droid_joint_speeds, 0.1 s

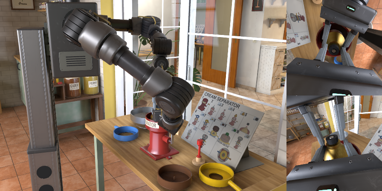R joints 55 29 -115 89 23 24 54, 435 23 224, 6 99 -10, 100 -6 0, 58. L joints 89 1 -110 100 -71 -5 101, 434 21 254, 1 0 -100, -100 -4 -1, 43. Torso joints 912. Base. Camera 28 -1229 678, 24 93 -28, 97 -25 0

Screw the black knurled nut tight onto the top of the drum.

[0.01, 0.01, 0.00, 0.01, 0.00, -0.01, 0.00, 0.51, -0.01, 0.02, 0.00, -0.02, 0.02, 0.07, 0.55, 0.97, -0.004, 0.000, 0.000, 0.00]
